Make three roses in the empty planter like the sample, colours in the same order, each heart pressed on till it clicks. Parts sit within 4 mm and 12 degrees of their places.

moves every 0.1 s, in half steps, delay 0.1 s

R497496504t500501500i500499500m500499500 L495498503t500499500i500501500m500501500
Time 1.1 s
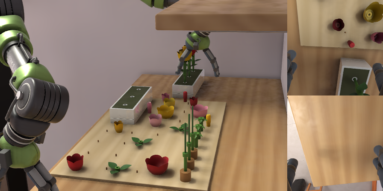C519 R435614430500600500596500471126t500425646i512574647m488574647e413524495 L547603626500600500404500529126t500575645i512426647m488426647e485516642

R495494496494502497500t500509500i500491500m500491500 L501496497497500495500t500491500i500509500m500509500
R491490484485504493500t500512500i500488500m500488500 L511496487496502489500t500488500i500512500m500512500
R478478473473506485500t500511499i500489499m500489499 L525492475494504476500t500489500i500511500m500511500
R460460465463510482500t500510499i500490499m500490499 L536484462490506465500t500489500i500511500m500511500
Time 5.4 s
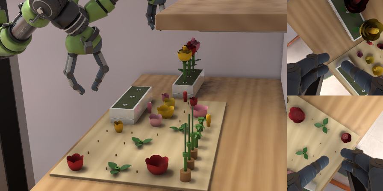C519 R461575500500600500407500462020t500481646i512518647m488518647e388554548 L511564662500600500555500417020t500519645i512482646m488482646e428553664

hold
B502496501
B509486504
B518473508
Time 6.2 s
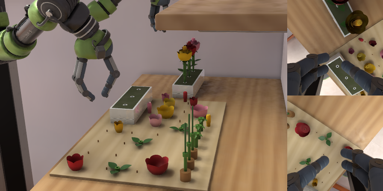C519 R471575483500600500409500459020t500481646i512518647m488518647e395554532 L515564648500600500558500419020t500519645i512482646m488482646e431553650

hold
hold
hold
hold
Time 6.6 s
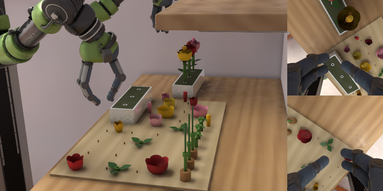C519 R473574481500600500409500458020t500481646i512518647m488518647e397554526 L515564646500600500559500419020t500519645i512482646m488482646e433553644

hold
hold
hold
hold
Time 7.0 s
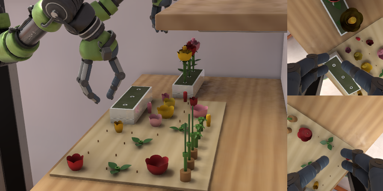C519 R473575480500600500409500458020t500481646i512518647m488518647e398554526 L516564645500600500559500419020t500519645i512482646m488482646e433553644

hold
hold
hold
hold
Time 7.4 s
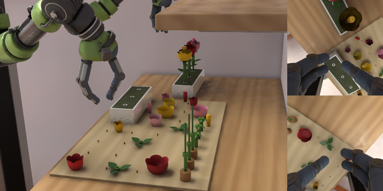C519 R472574481500600500409500458020t500481646i512518647m488518647e397554526 L515564646500600500559500419020t500519645i512482646m488482646e433553644

hold
R498508496e502506499 L498506496e500506500
R497520499e500522500 L497520499e500522500
R496538502e500538500 L496538502e500538500
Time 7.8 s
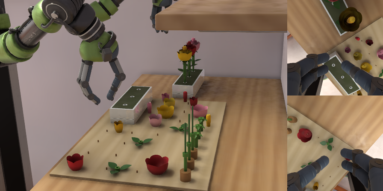C519 R473576480500600500409500458020t500481646i512518647m488518647e397555526 L516565645500600500559500419020t500519645i512482646m488482646e433554644

R497550504e500550500 L496550502e500550500
R498554501e500554500 L496554502e500554500
R498546501e504552498 L498548501e503552501
R497530499e504536498 L498530501e504536500
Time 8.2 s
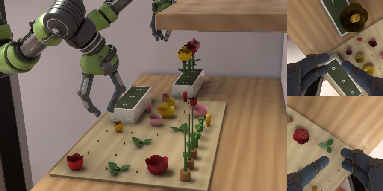C519 R473585481500600500409500458020t500481646i512518647m488518647e397563526 L515574646500600500559500419020t500519645i512482646m488482646e433563644

hold
hold
hold
R516496501500496500500 L505494511500498500500t500503501i500497501m500497501
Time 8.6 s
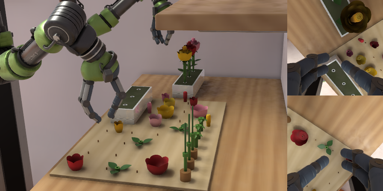C519 R473586481500600500409500458020t500481646i512518647m488518647e397566526 L515576646500600500559500419020t500519645i512482646m488482646e433565644

R538492499500490500500 L517486521500496500500t500511501i500489501m500489501
R567492496500482500500 L535482539500490500500t500511500i500489500m500489500
R589494494500474500500 L548484552500486500500
R608498494500466500500 L556488564500484500500
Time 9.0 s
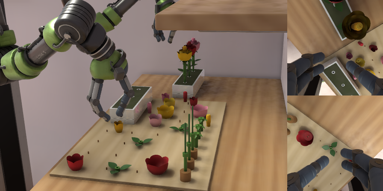C519 R482586480500600500413500450020t500481646i512518647m488518647e405564521 L520573651500600500562500422041t500530645i512472647m488472647e439564646

R617500494500460500500 L557490566500484500500
R620502494502458499500 L548492557500488500500
R620502494501458497500 L536494545502490499500
R615502494501460497500 L520496526
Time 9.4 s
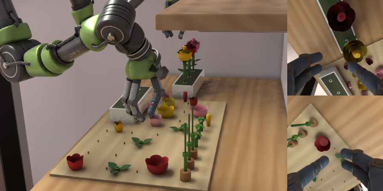C519 R500586479499600500425500433020t500481646i512518647m488518647e417560514 L529572660500600500568500427043t500531645i512470646m488470646e446561650

R609502495499464498500
R589502496499472498500
R567502496499482498500
R539500498499490498500
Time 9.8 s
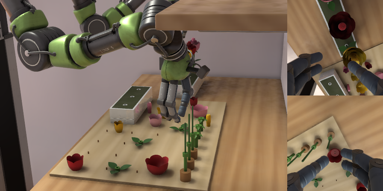C519 R518587478499600500440500420020t500481646i512518647m488518647e434551507 L531572662500600500569500428043t500531645i512470646m488470646e448560651

hold
hold
hold
hold
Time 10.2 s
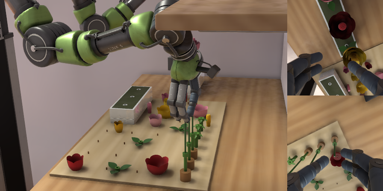C519 R522587478500600500443500418020t500481646i512518647m488518647e438548505 L531572662500600501569500428043t500531645i512470646m488470646e448560651

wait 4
L499498498
hold
hold
hold
R499512503
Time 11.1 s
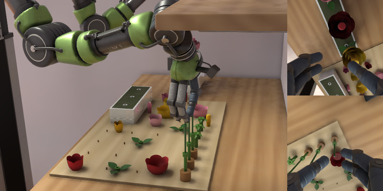C519 R522587478500600500443500418020t500481646i512518647m488518647e438548506 L531572662500600501569500428043t500531645i512470646m488470646e448560651

R501526506502500499500
R500546509
R499562507
R497580504
